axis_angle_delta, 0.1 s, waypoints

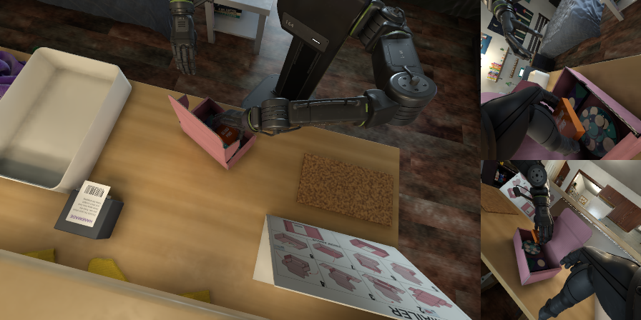R 506 -173 169, 9 18 -98, 78 60 18, 77, tips 13 -6 105, 17 84 106, 3 85 106, -11 85 102, -23 84 88. L 592 40 95, 36 -4 -93, 4 100 -3, 65, tips 13 -3 105, 17 -80 106, 4 -81 105, -11 -76 102, -23 -76 91. Base. Camera 815 220 711, -28 -15 -95, -63 77 6

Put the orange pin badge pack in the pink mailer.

right position: 0.0 0.1 0.0; rotation: -0.58 0.49 0.65 0.3; gripper: 7.7; thumb: 0.0 0.1 0.0; index: 0.0 0.0 0.0; middle: 0.0 0.0 0.0; ring: 0.0 0.0 0.0; little: 0.0 0.0 0.0
left position: 0.5 -0.9 0.0; rotation: -0.28 -0.59 0.76 0.9; gripper: 5.0; thumb: 0.0 -1.4 0.0; index: 0.0 0.9 0.1; middle: 0.0 0.5 0.0; ring: 0.0 0.0 0.0; little: 0.0 0.0 -0.1
base: 0.0 0.1 0.0
